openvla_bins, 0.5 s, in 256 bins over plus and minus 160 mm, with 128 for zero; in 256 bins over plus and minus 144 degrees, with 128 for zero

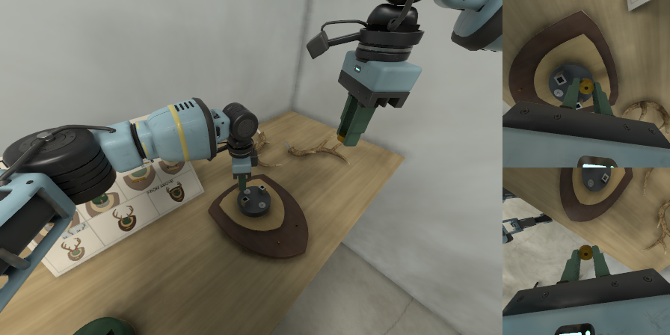R 175 -60 326, 0 75 67, 1 -67 75, 23. L -28 47 559, 0 74 67, -9 -67 74, 25. Base. Head 0 42. Camera 1367, 0 -74 -67

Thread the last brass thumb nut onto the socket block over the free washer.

128 128 128 128 128 128 33 128 132 132 128 128 128 32 128 128 128 128 128
